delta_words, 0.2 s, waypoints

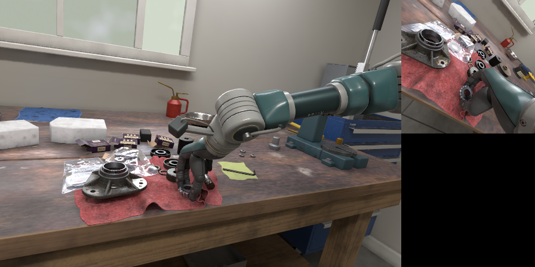R 15 272 524, -1 100 2, -46 -2 89, 30, tips 17 24 124, 24 70 125, 7 69 124, -11 43 56, -22 42 51. Camera 1147, 4 26 96, 99 -15 0

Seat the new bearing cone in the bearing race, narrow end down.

R right 8 down 10 away 2 tipaway 0 close 15t502538484i497478493m499481492r500500500l501500500
